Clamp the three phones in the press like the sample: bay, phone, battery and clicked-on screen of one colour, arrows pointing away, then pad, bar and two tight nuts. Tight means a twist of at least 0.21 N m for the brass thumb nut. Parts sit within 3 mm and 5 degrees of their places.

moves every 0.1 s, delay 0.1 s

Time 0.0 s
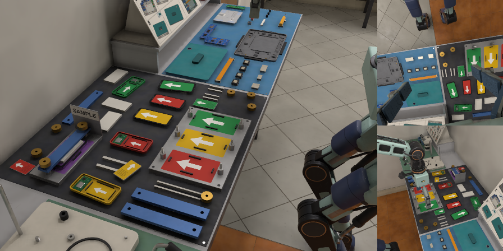C538 R549601514501600501474501404138e626503484

hold
B502502499
B507508496
B513515492
B519522489
B524527487
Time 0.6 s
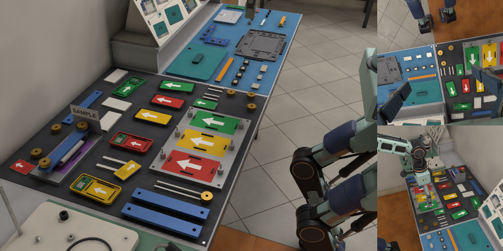C538 R544601512501600501472501404138e620503480

B528531484
B529532483
B528532484
B527530485
B523526487
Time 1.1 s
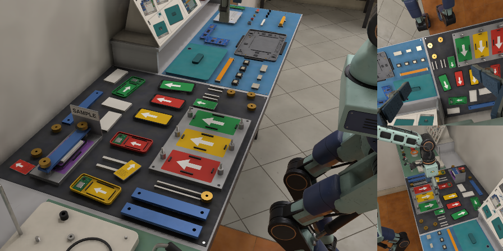C538 R527601506501600501466501406138e601503470

B518520489
B512513493
hold
hold
hold
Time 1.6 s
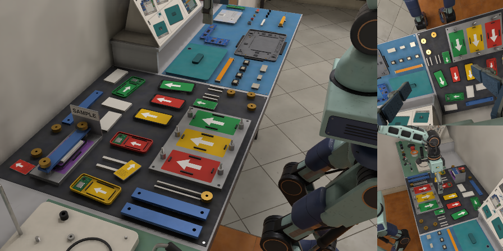C538 R520601504501600501464501407138e594503467

hold
hold
hold
R492510491
R482521480500500500460
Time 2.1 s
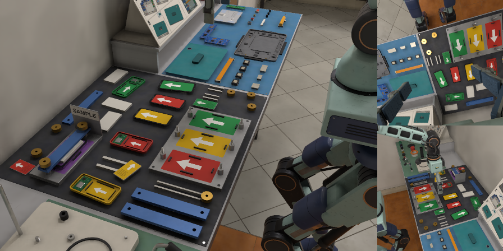C538 R519602503501600501464501407138e593503467

R473531471500500500460
R468535466500500500460
R466538463500500500460
R465539462500500501460
R467539463500500501467
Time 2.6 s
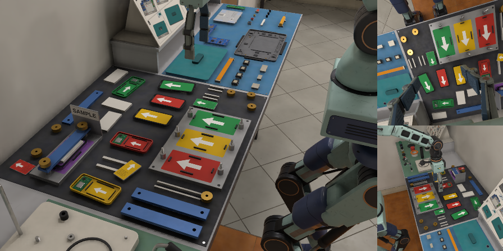C538 R504619487502600501464501407093e580506469

R467538464
R466538463
R466539463499501501500
R466540463
R466539463
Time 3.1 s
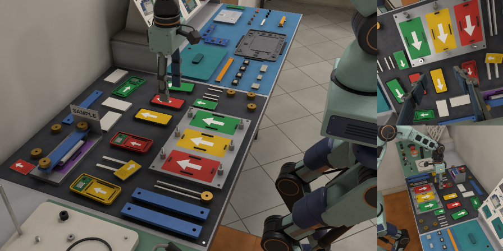C538 R484643465502600501463501407068e553521465

R466539463
R468538465
R474532473
R482524482
R491512492
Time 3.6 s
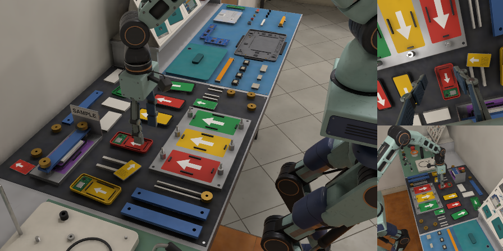C538 R469661449502600501463501407068e537537458

hold
hold
hold
R498506501
R497511501500500501500
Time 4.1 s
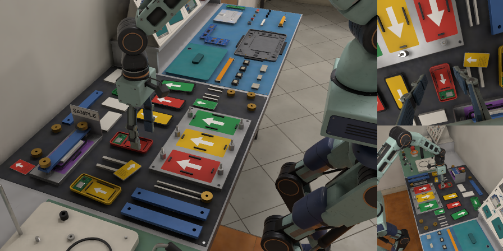C538 R469662448501600501463501407068e537538457

R498513501
R499511500
R500506500
R500502500
hold
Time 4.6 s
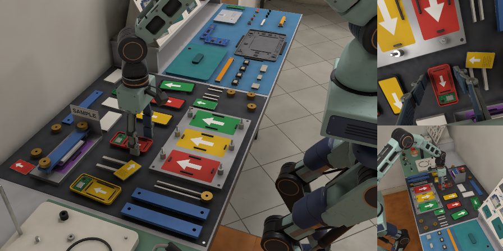C538 R468667449500600501463500407068e535541457

hold
R500500500500500500478
hold
hold
hold
hold
